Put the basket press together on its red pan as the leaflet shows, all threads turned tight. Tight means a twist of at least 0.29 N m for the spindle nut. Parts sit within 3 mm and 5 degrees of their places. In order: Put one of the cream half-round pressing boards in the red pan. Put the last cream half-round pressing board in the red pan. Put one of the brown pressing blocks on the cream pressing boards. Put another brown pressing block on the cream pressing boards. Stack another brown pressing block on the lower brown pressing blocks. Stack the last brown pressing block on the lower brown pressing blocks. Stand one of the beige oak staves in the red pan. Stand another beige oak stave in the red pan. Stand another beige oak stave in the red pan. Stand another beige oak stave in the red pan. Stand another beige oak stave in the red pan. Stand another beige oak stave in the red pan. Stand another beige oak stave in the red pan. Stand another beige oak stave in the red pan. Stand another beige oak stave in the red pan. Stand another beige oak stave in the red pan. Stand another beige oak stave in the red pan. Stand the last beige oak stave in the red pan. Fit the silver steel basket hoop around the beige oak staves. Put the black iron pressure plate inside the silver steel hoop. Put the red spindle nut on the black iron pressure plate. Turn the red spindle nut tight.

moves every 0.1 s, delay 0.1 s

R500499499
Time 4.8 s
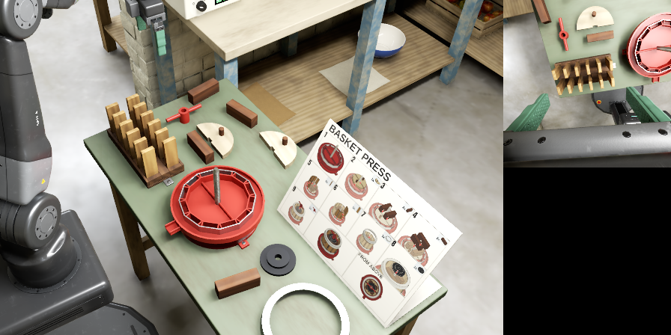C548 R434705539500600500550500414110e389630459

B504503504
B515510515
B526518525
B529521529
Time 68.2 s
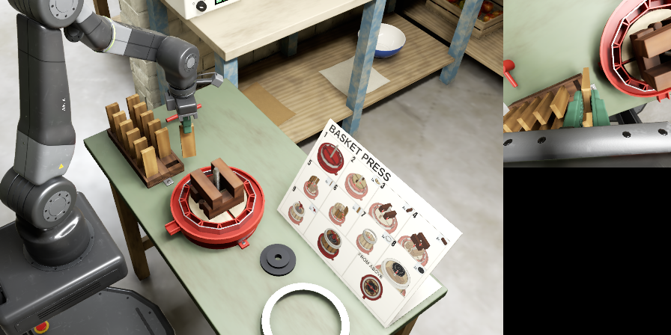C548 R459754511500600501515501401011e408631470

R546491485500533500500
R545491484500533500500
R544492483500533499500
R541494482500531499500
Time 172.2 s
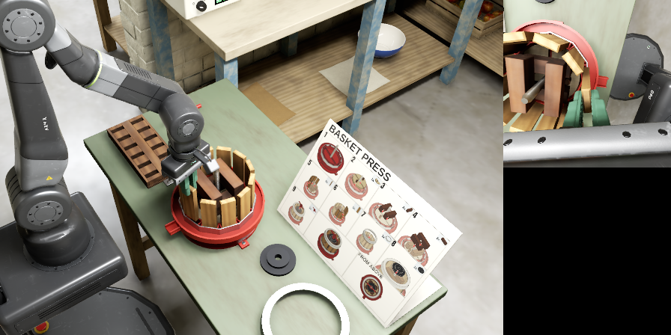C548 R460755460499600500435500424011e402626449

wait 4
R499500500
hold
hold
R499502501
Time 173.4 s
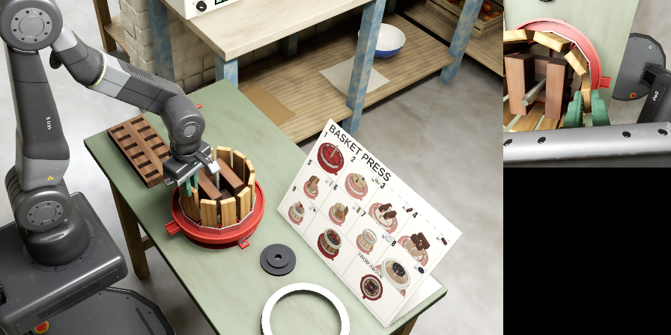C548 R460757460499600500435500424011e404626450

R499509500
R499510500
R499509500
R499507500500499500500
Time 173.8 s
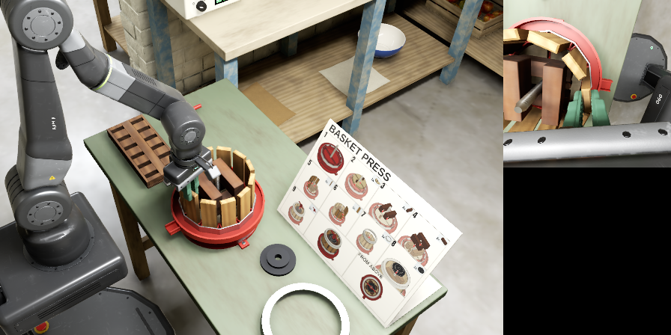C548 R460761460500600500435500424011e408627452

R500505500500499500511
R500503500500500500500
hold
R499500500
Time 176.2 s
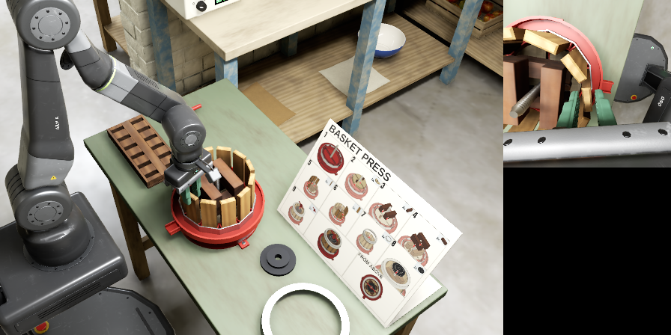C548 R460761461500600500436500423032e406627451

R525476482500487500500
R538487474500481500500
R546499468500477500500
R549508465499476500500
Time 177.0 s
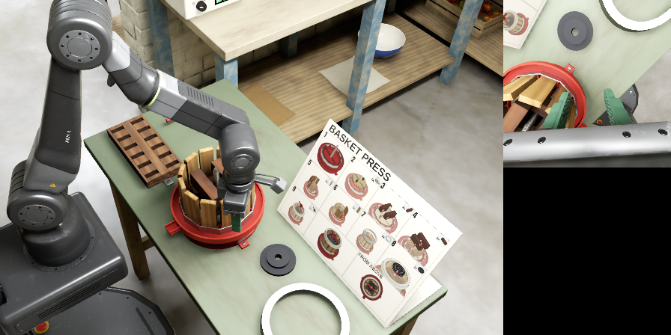C548 R494758436499600501490501400048e432636444

R546523468499477499500
R541531471500479499500
R535540475500482499500
R525546482499487499500
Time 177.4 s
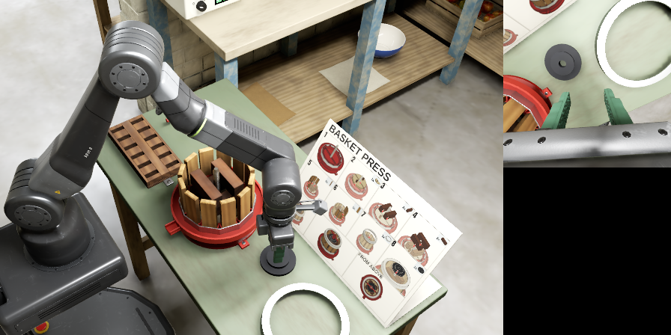C548 R514770423499600501523501403048e452649438

R515546490499492499500
R506538496500495499500
R502527499
R500513500
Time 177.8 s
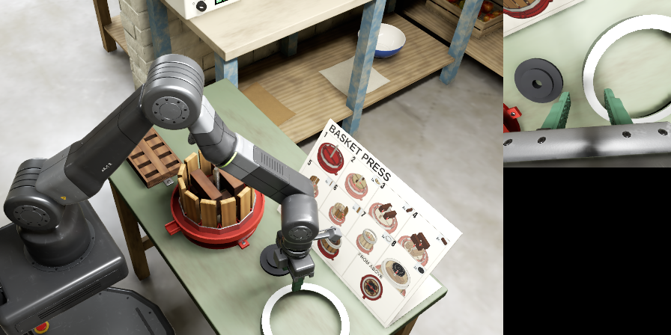C548 R520788418499600500534500406048e463660436

R499504500
hold
hold
hold
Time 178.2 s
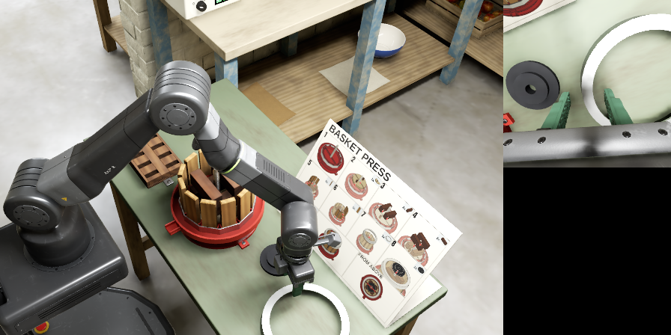C548 R520791418500600500534500406048e464661436

hold
R498498501
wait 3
R498504500
R497510500
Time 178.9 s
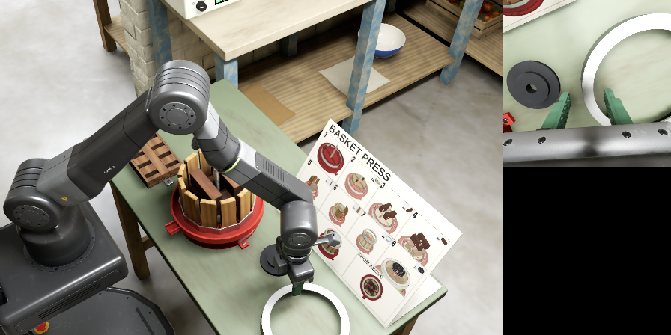C548 R520791418500600500534500406048e464661436

R498517500
R499520500
R499517500
R499512500
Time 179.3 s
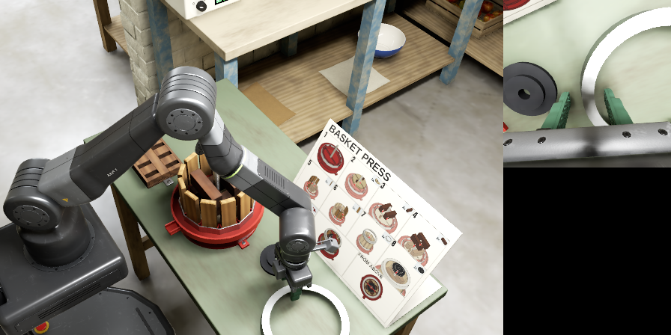C548 R520798418500600500534500406048e468666436

R498506500
hold
hold
R499499500499500500460
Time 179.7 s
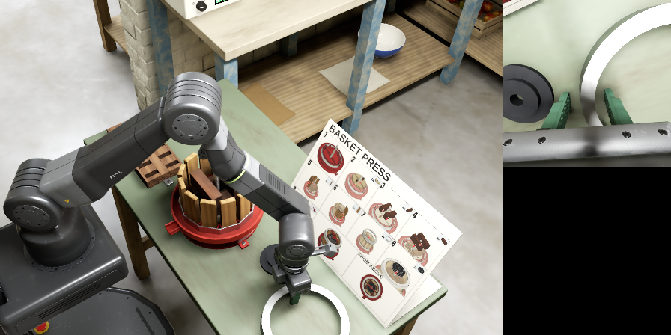C548 R519801418500600500534500406048e468667436

R499499500500500500460
R499499501500500500460
hold
R499499500500500500464
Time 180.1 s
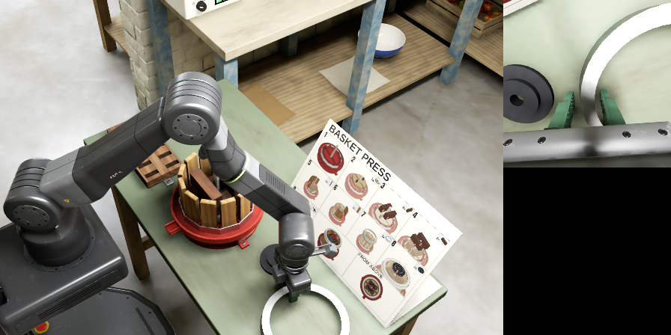C548 R519801418500600500534500406020e468667436

hold
hold
hold
R499500499498500499500
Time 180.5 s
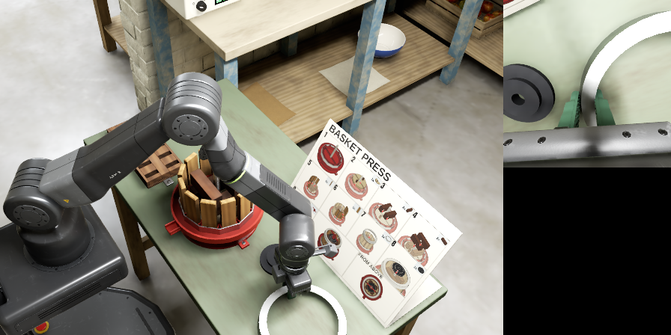C548 R519801418499600502534502406019e468667436

hold
hold
R499494500
R499486500
R499474500
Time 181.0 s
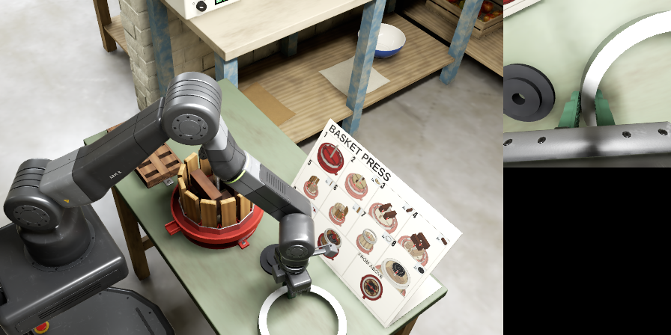C548 R519799419499600501534501406018e467665436

R498466501
R496458504
R494453508
R489449514498498499500
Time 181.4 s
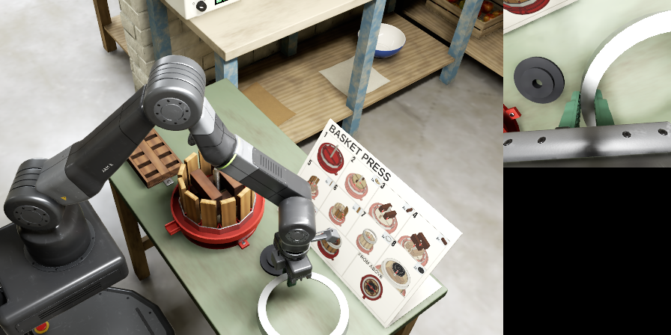C548 R518782420500600501534501406017e458655437

R483449521498497499500
R477454530499497500500
R471462538499496500500
R467472544499495500500
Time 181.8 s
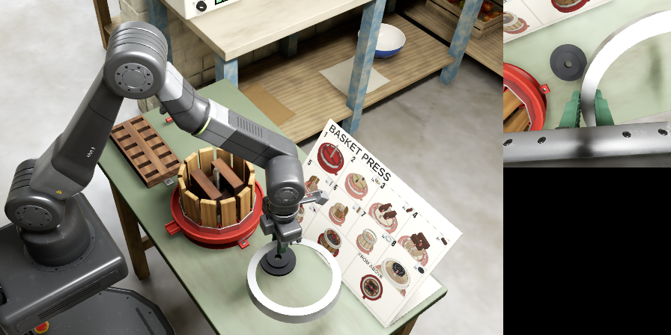C548 R509763433500600501538501408017e441641444

R464479547499495500500
R463483548499495500500
R463484548499495499500
R463485548499495499500
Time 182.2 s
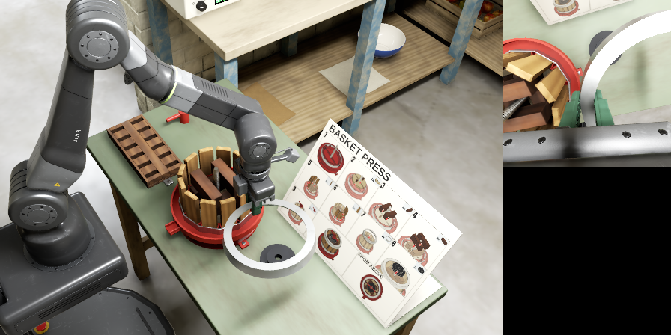C548 R493756454500600500545500411017e426633451

R462486549499495500500
R462486549499495500500
R463485548499496500500
R465487546499496499500
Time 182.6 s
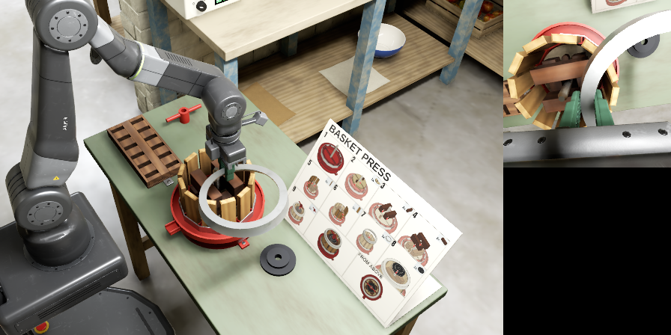C548 R477750475500600500551500414017e412629456

R467491544499495499500
R470497539499496500500
R474502534499497500500
R481510526499497500500
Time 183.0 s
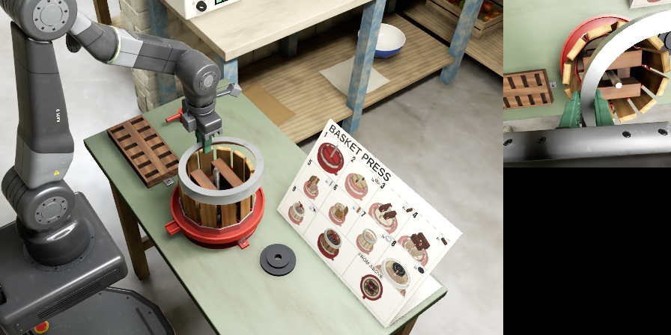C548 R465749492500600499555499417017e404628459

R487515518
R493516509499499499500
R497513503
R499506500
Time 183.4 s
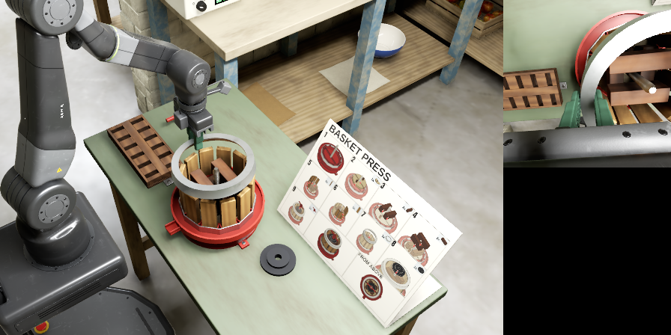C548 R461756497500600500557500418017e407629464

hold
hold
hold
R499498499498500499500
R501498499499500500500
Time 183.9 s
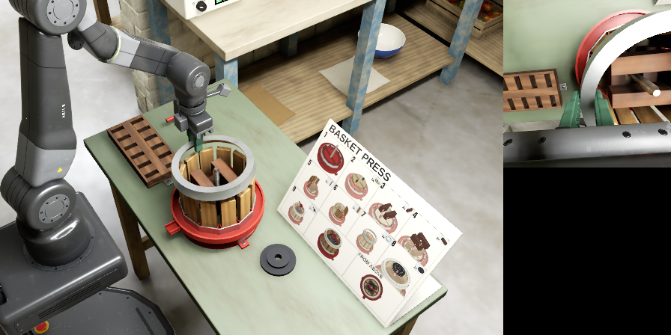C548 R461756497500600499557499418017e407630465

R503498498501500502500
R504498498503500503500
R504500499503500502500
R503502499502500501500
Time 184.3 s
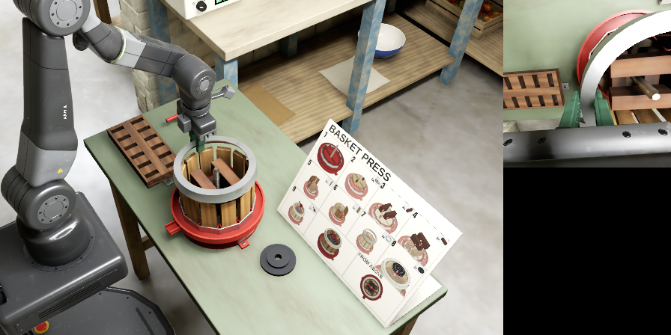C548 R462757497495600505557506418017e409630464

R501504499
R500505499
R499506499498500499500
R499507499
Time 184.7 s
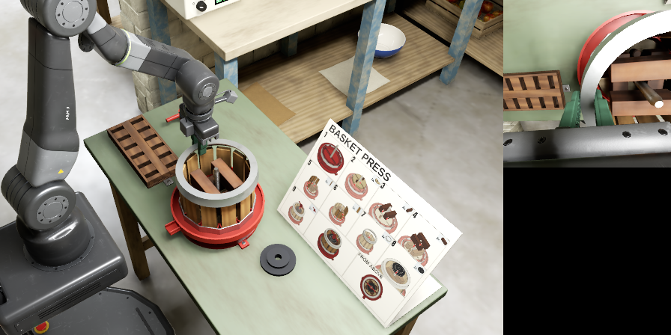C548 R463760497495600506557508418017e412631466

R499509499
R499509499
R499510500
R499511500500500501511
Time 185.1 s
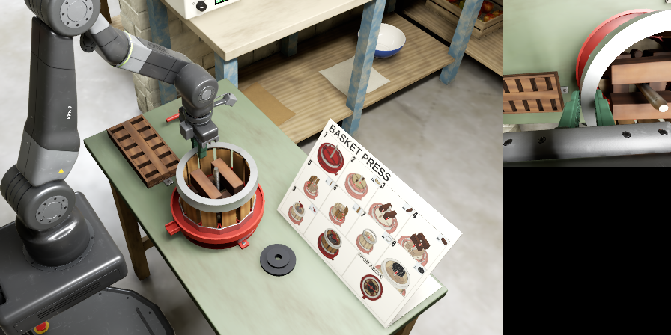C548 R463762497496600505557506418018e413632468

hold
R499506500
hold
hold
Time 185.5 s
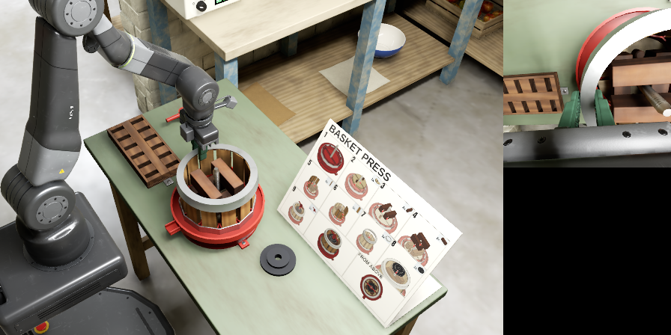C548 R463764497495600505557507418029e414633469

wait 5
R500500499
hold
hold
R499499499
hold
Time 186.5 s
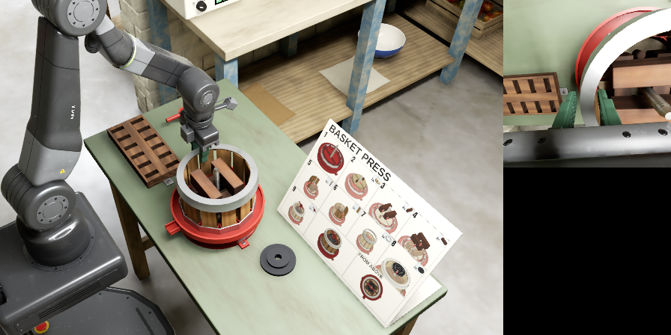C548 R463764497495600505557507418029e414633469

R499498499
R499491499
R500481499501500500540
R504470495500500500540
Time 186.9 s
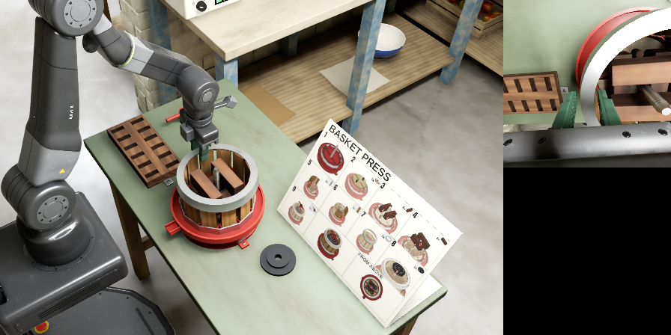C548 R463760497495600506557508418029e412631466

R510464488500500500540
R520466477500499499540
R530473466499499499534
R536485460498500499500
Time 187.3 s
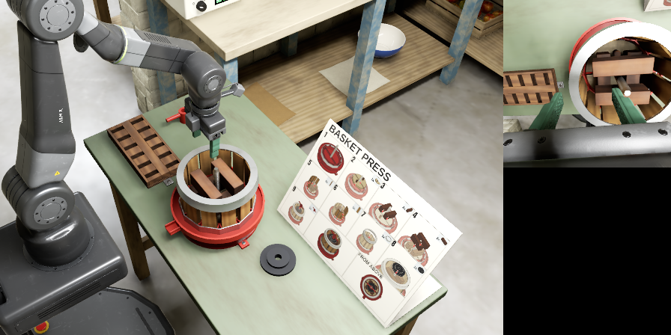C548 R471746488496600505558507419084e408628457

R539496457498500499500
R540502456498499499500
R540505456498499498500
R539507456
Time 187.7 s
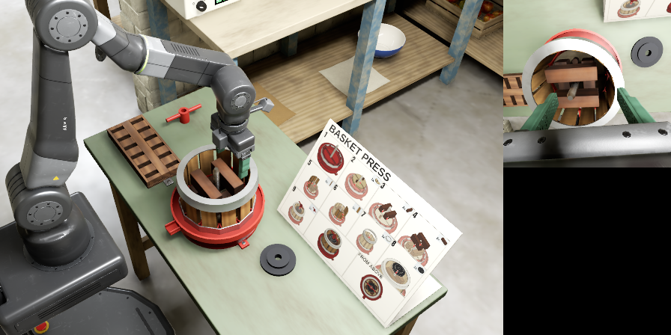C548 R489746469497600503558504419084e418631454

R538509457498500498500
R537516459
R534525463499499498500
R529537468
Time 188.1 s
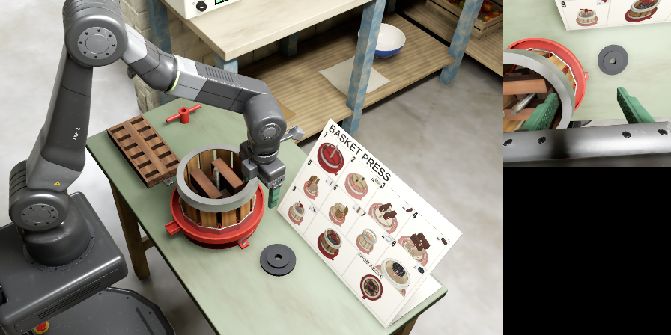C548 R505753451499600502559502419084e433637450

R522546475
R516552482498500499500
R511554488
R506552493
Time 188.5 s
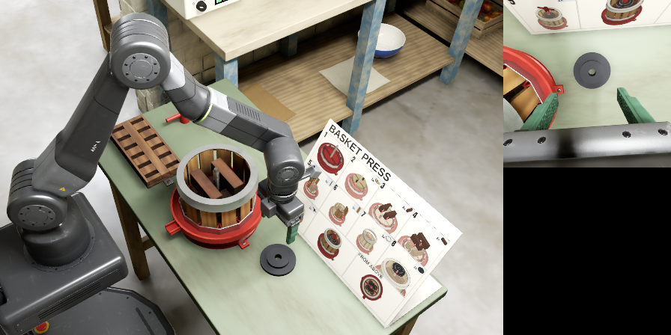C548 R513775442499600500559501420084e450648449

R502548496
R500537498500500499500
R499525500
R499512500
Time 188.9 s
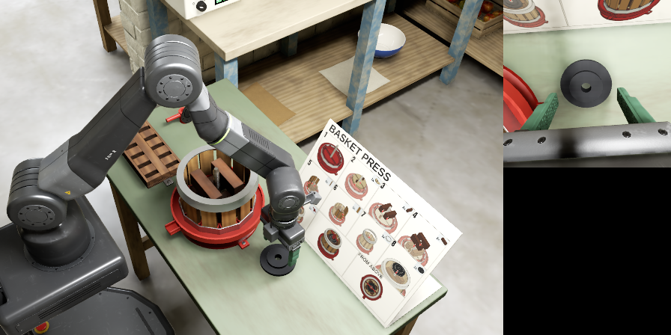C548 R514792441500600500559500420084e460658450

hold
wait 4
R499499501
R499499502
hold
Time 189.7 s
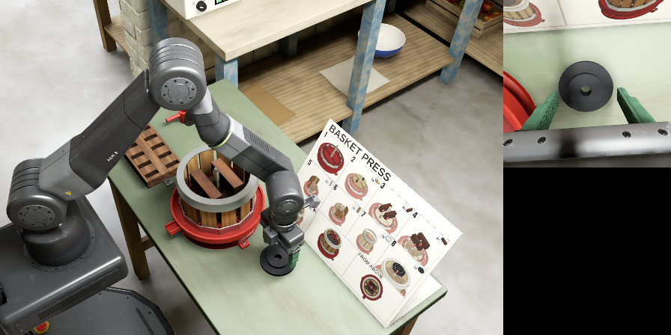C548 R514793441500600500559500420084e461659450

hold
hold
R498502500
R497506500
R497510500
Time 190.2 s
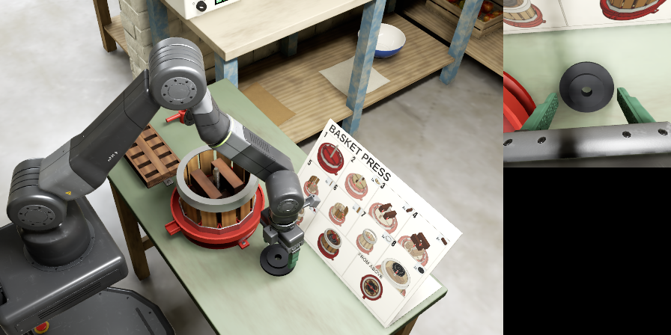C548 R514794441500600500559500420084e461659450

R498513499
R499512500
R499508500
hold
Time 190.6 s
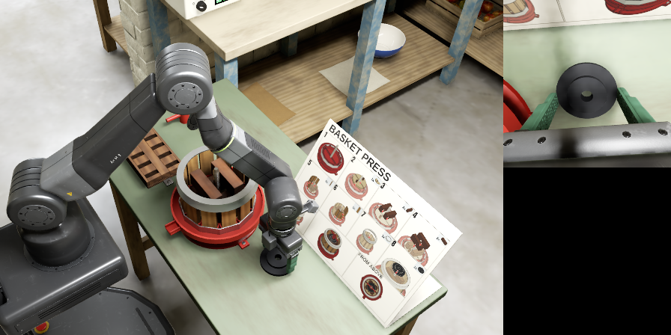C548 R514799441500600500559500420084e464662450

hold
R499499500500500500460
R499499500500500500460
R499499500500500500460
hold
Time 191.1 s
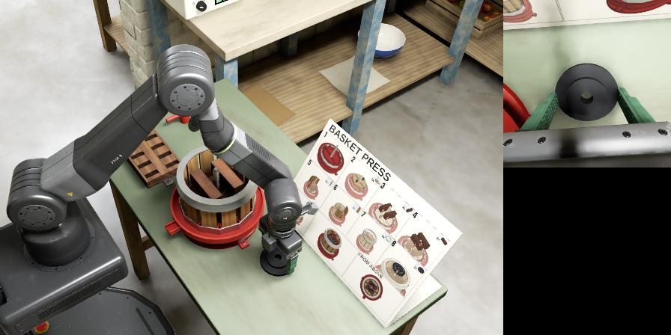C548 R513800441500600500559500420083e464663450

R499499501500500499460
R499499501500500499460
R499499500500500500490
R499499500500500500490
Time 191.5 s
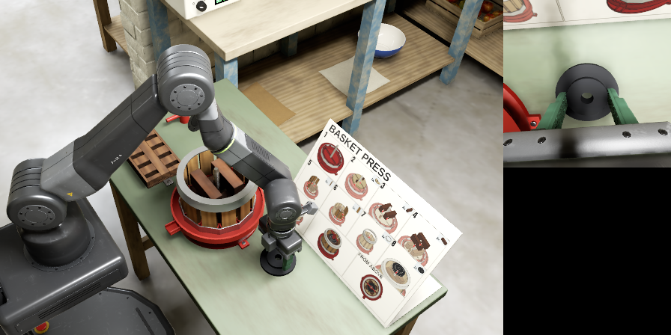C548 R513799441500600500559500420056e464663450

R499499500500500500490
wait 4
R499490500
R499478501
R498463501
R498451502
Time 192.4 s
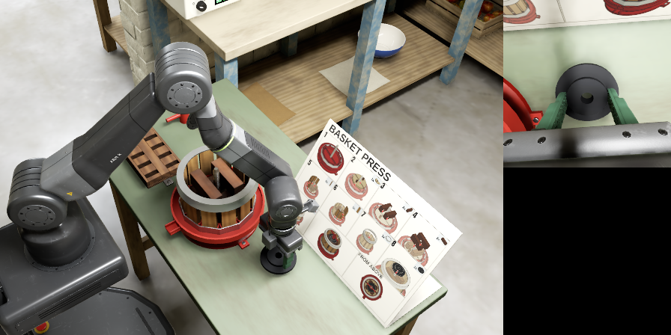C548 R513794441500600500559500420056e460657450

R496443503
R493439505
R489438509
R485440513
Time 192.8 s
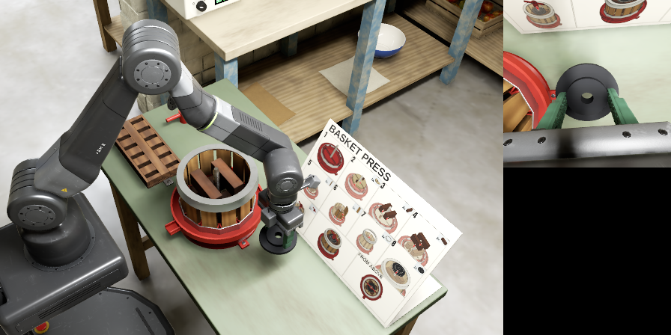C548 R511770443500600500559500420056e444643449

R479446520
R472453526
R464467534
R457481539
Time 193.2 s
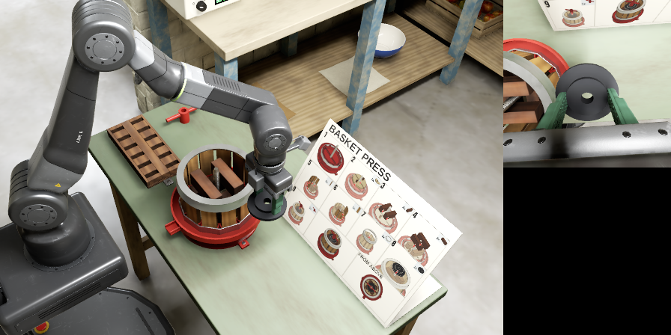C548 R502748452500600500559500420056e425633451

R455493542
R456499541
R461503536
R467505529
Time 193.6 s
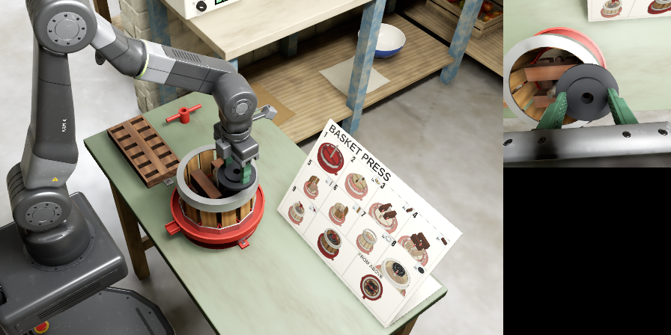C548 R483746470500600500559500420056e412629454

R477507520
R486508512
R494505506
hold
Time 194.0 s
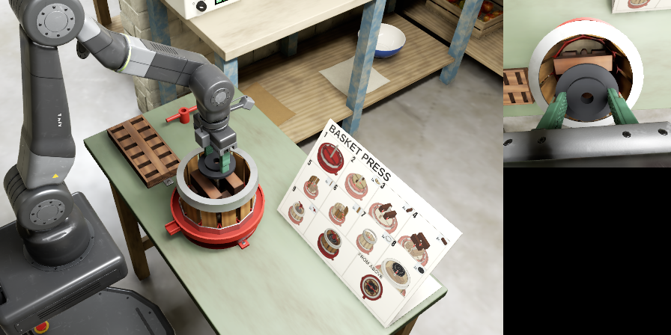C548 R474749478500600500559500420056e409628456

hold
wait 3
R499499499
hold
hold
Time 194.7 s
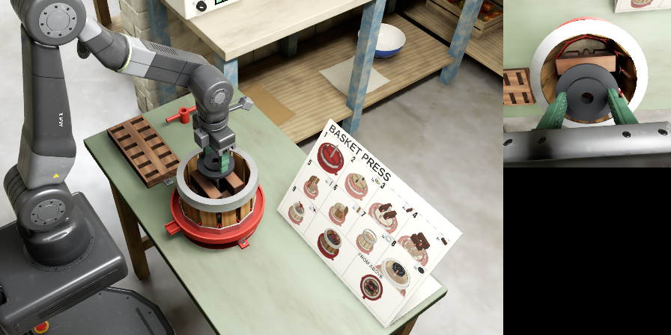C548 R474750478500600500559500420056e410628456

hold
R499500499
R499503499
R499505499
R499506499
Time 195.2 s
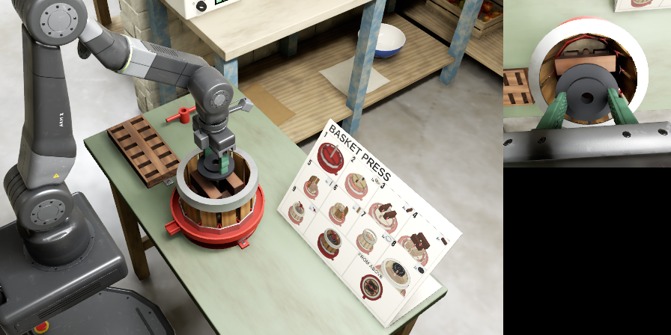C548 R474751477500600500559500420056e411629457

R500507499
R500509500
R499510500
R499511499
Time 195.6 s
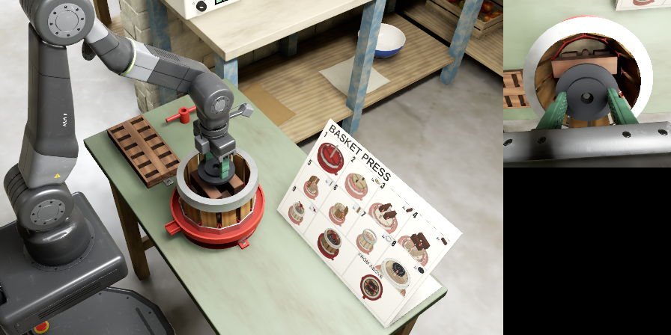C548 R475756477500600500559500420056e414630459

R499510499
R499508500
R499506500
R499505499500500500515
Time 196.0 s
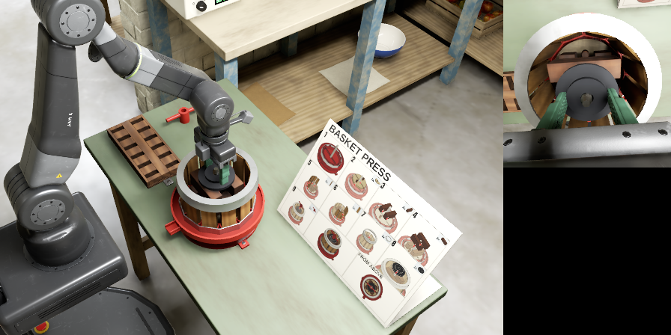C548 R474761477500600500559500420056e417632461

R499502499
R499501499
hold
hold
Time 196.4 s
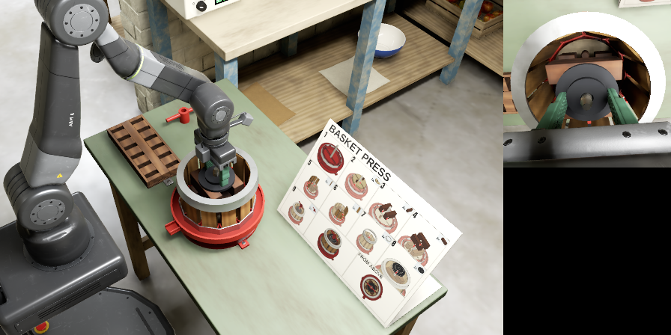C548 R474762477500600500559500420069e417632461

hold
hold
hold
R499491500
R499481501500500500485
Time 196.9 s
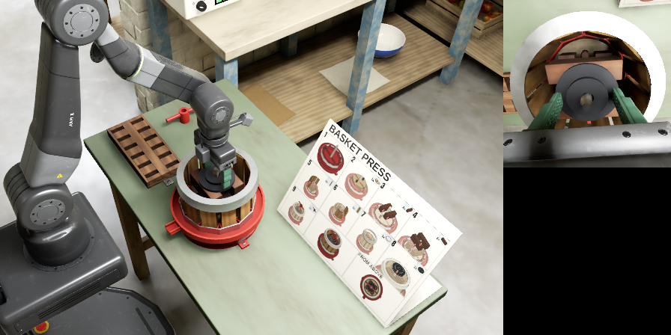C548 R474761477500600500559500420071e417631460

R497470507
R493465516
R488473533
R484487547
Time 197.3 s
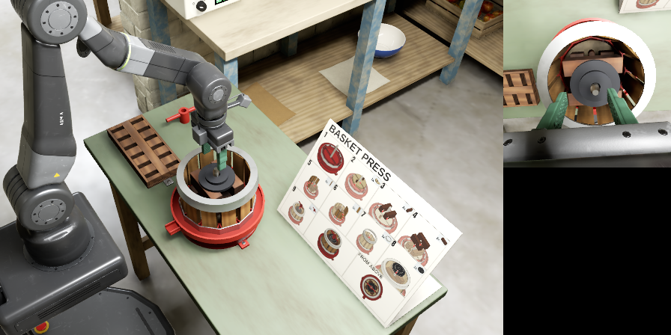C548 R472748485500600500559500420056e408628458

R483503554
R482513555
R482518554500501500500
R482519553
